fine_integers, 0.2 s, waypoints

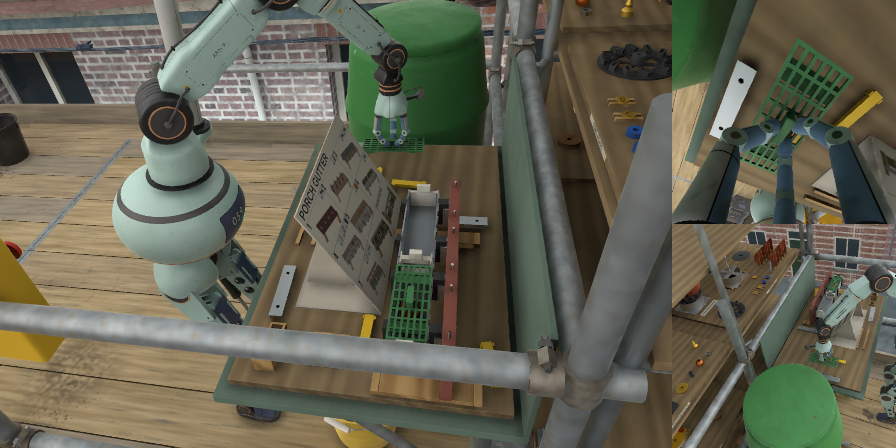R 469 299 101, 0 1 -100, 2 -100 -1, 15, tips 0 -13 148, 14 10 147, -14 10 147. Base. Camera 622 -947 879, -21 73 -65, 98 18 -11
46861,29902,10110,-31346,-286,-37,1550,0,-1268,14803,1414,998,14718,-1404,1004,14730,0,0,0

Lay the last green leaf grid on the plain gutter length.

47861,26342,14537,-31308,-2341,-150,59,0,135,14102,949,28,14354,-893,81,14355,4,16,-1
